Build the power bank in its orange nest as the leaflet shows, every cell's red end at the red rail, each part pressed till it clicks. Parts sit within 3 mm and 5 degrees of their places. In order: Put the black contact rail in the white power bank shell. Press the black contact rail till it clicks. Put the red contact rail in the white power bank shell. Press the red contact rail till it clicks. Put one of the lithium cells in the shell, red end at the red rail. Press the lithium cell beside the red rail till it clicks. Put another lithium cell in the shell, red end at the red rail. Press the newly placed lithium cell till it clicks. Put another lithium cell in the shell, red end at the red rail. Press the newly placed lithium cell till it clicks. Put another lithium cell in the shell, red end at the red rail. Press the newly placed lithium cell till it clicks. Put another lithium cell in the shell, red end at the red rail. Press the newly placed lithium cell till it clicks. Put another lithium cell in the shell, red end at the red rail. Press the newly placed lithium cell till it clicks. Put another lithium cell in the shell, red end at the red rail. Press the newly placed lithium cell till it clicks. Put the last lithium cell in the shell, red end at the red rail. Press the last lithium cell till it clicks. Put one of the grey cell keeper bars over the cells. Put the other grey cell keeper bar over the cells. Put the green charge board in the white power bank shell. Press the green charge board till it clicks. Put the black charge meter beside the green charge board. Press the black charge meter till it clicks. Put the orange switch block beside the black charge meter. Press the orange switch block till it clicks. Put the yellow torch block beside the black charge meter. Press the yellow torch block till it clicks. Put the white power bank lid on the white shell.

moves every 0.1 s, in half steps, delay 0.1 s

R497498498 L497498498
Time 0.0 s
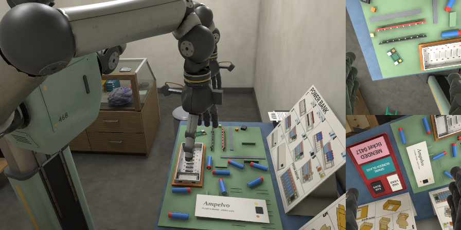C530 R510599390500600499538501593126t500425645i523574647m500574647r477574647e449523347 L530625502499600500461500408126t500576645i523426647m500426647r477426647e475532548

R497494498 L497492498
R497480498e503484504 L497478501e504480497
R496462500e503466504 L497462501e504464497
R496450500e502456505 L497450498e502454497
R496450500e502456505 L497448498e502454497
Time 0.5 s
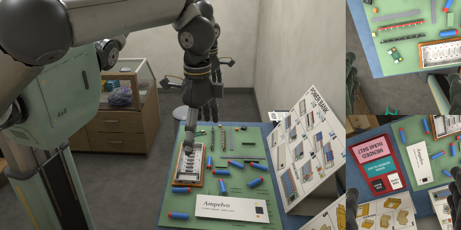C530 R510594390500600499538501593126t500425645i523574647m500574647r477574647e449519347 L530620502499600500461500408126t500576645i523426647m500426647r477426647e475528548

R497452498e502458505 L497450498e502454497
R498462499e503462502 L498460499e505458496
R498478499e507474499 L497478501e508470498
hold
hold
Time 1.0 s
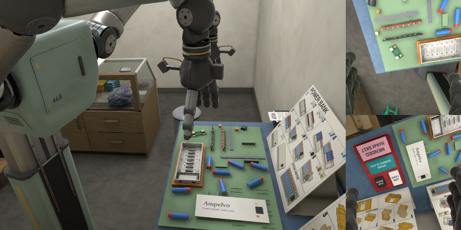C530 R510584390500600499538501593126t500425645i523574647m500574647r477574647e449509347 L530610502499600500461500408126t500576645i523426647m500426647r477426647e475517548

L497498498
hold
hold
R466520474500490500500t500503500i500497500m500497500r500497500e475490470 L479496456e507470472
R439542450500480500500t500507500i500493500m500493500r500493500e450478442 L461498414e517454452
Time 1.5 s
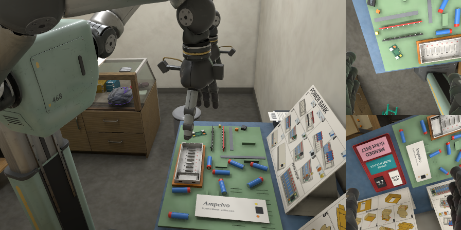C530 R509585390500600499537501593126t500425645i523574647m500574647r477574647e450508347 L530610501499600500461500408126t500576645i523426647m500426647r477426647e475517548

R425552433501476498500t500510500i500490500m500490500r500490500e439476437 L452496393e527462447
R425552433503476499500t500510500i500490500m500490500r500490500e446492436 L453496391e536480451
R427552441502476501500t500509499i500490499m500490499r500490499e455510436 L457498405e535488453
R430552445500476500500t500507500i500490500m500490500r500490500 L463500418e531486453
R430552445500476500500t500506500i500489500m500489500r500489500 L474500440
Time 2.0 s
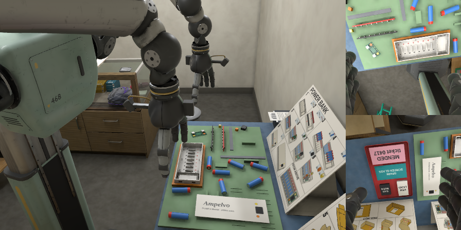C530 R491599373500600500515500599102t500438645i523558647m500558647r477558647e435505330 L518610475500600501461501408126t500576645i523426647m500426647r477426647e482508535

R427552441500478500500t500506500i500489500m500489500r500489500 L482498463
R426552439500478500500t500507500i500489500m500489500r500489500e452540434 L489496483
R426552439500476500500t500508499i500489500m500489500r500489500 L494496494
R429550442500476500500t500509499i500489500m500489500r500489500
R427552441499476502500t500509500i500488500m500488500r500488500
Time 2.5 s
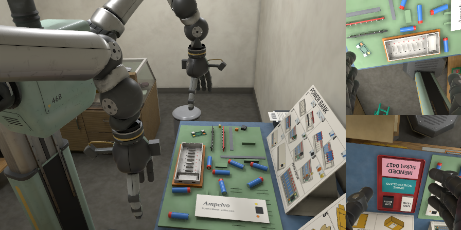C530 R472614357501600500493500600077t500447645i523542647m500542647r477542647e421514312 L515610468499600500461500408126t500576645i523426647m500426647r477426647e485506529

R430552441499476502500t500510500i500488500m500488500r500488500
R432552442500478500500t500510500i500488500m500488500r500488500e435540457
R428552440500478500500t500510500i500489500m500489500r500489500
R429550442500476500500t500510500i500495500m500495500r500495500
R431550443500476500500t500511500i500496500m500496500r500496500e417574461
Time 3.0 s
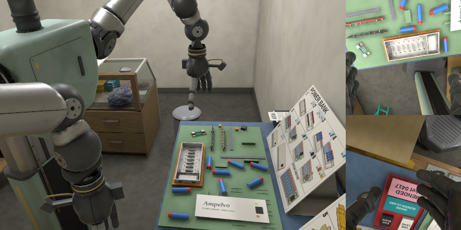C530 R453628341500600500471500596048t500460645i523526647m500526647r477526647e403526299 L515610468499600500461500408126t500576645i523426647m500426647r477426647e485506529

R431550443498478499500t500512500
R435548448498478499500t500505500i500499500m500499500r500499500
R443542455498480499500t500506498i500496499m500496499r500496499e419566489
R458528468500486500500t500502500i500499500m500499500r500499500e440552497
R474516481499492502500t500505500
